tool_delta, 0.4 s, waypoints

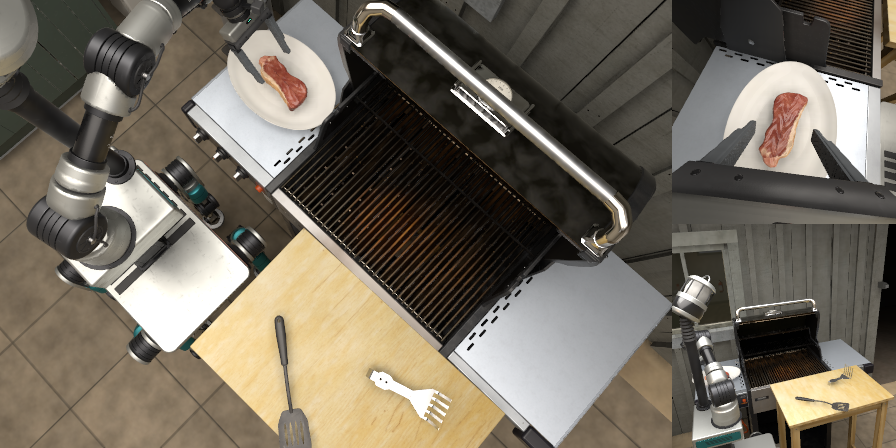R -166 1187 685, 38 88 -29, -61 0 -80, 102. Camera 1248, 1 98 20, 100 -1 0

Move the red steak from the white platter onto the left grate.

R491501568501500499500
